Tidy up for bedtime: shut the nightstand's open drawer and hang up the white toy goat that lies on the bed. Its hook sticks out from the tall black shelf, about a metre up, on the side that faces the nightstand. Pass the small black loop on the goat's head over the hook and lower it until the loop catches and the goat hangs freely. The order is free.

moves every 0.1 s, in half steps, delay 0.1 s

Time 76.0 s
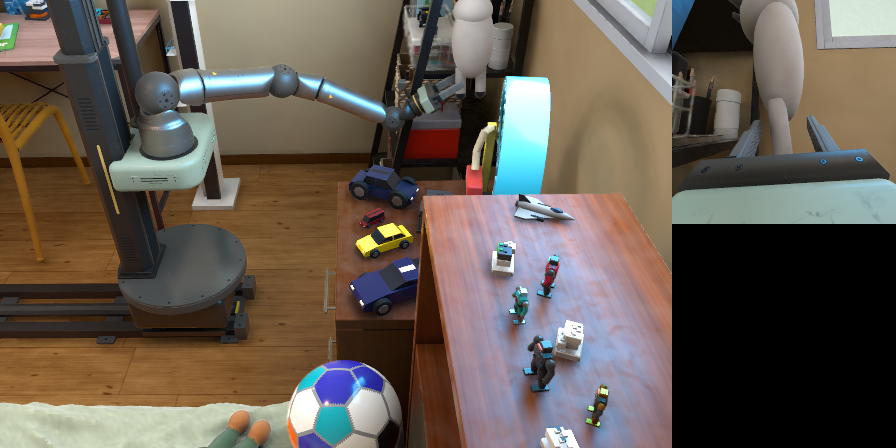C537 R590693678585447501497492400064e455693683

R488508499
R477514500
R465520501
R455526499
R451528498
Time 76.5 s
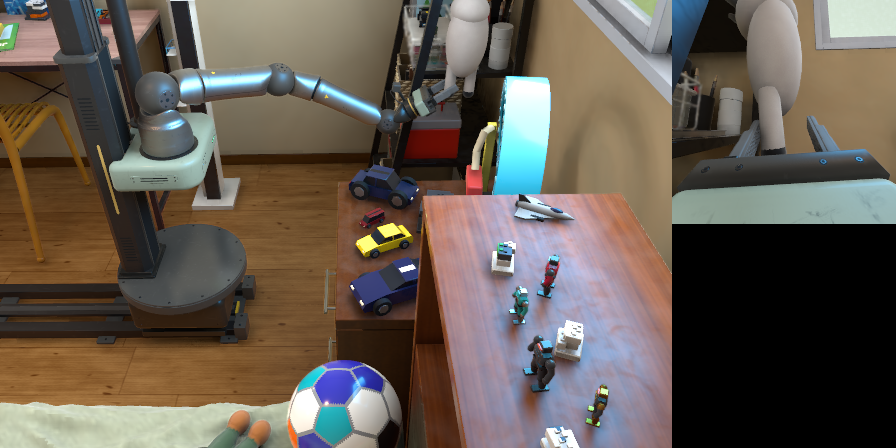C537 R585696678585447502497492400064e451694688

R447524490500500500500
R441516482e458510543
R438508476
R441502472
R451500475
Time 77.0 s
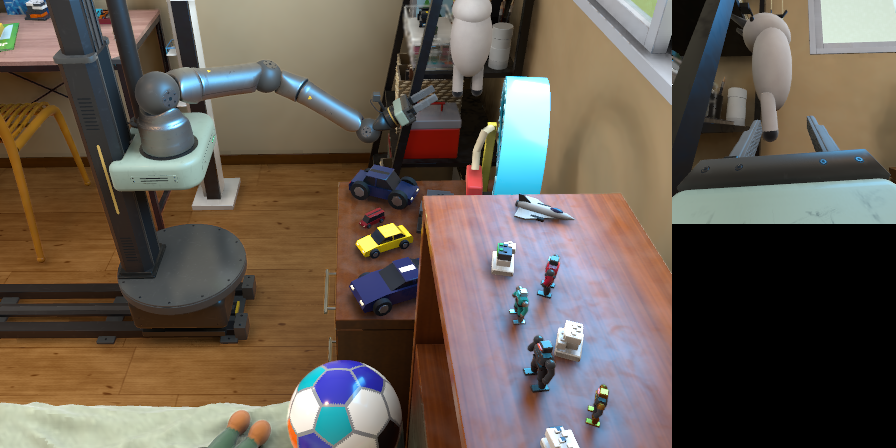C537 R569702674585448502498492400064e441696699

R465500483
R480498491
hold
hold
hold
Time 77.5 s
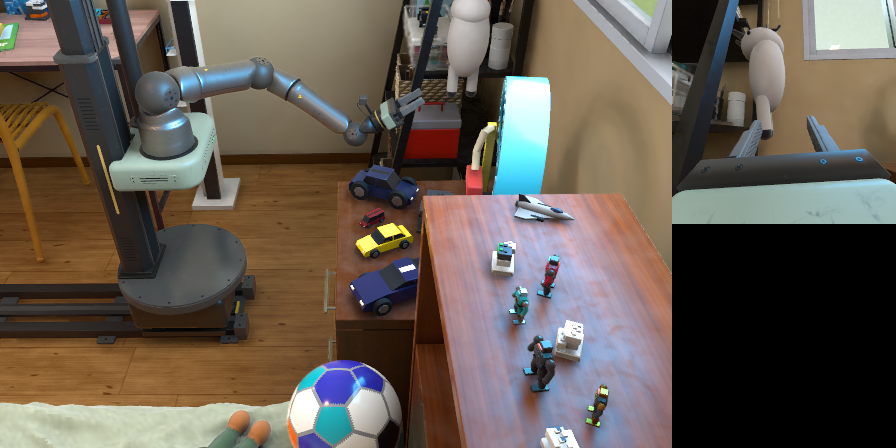C537 R560702670585448502497492400064e436696704

hold
hold
hold
hold
hold
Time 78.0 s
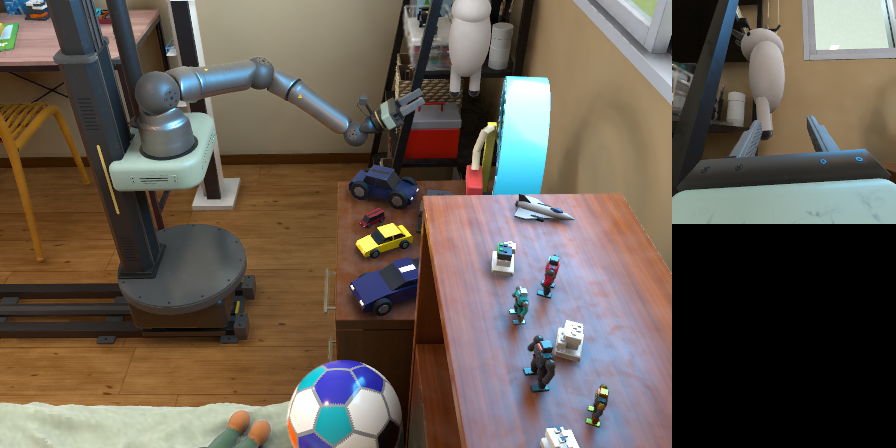C537 R561702670585448502497492400064e436695704

hold
hold
hold
hold
hold
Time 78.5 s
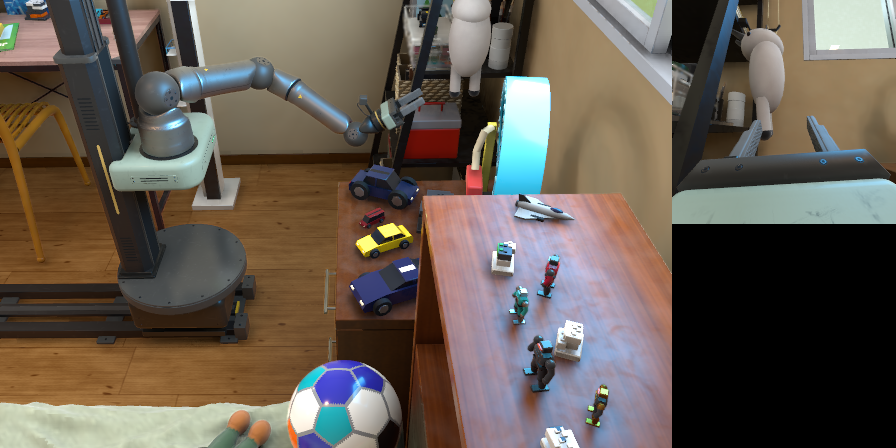C537 R561702670585448502497492400064e436696704

hold
hold
hold
hold
hold
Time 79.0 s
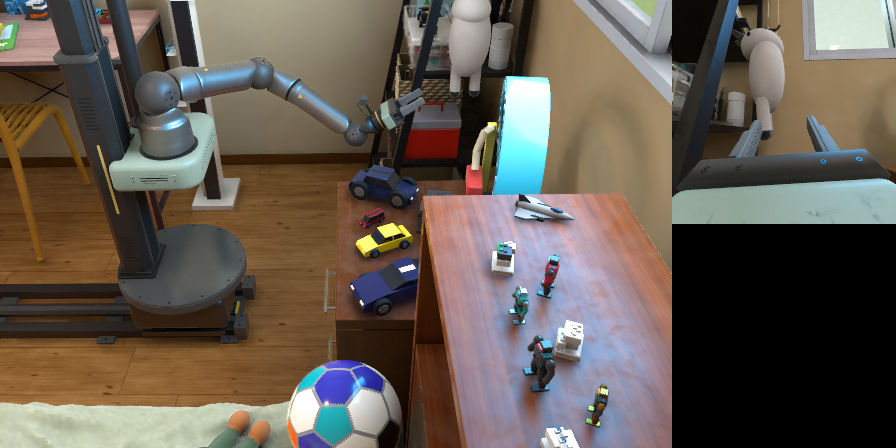C537 R561702670585448502497492400064e436696704

done
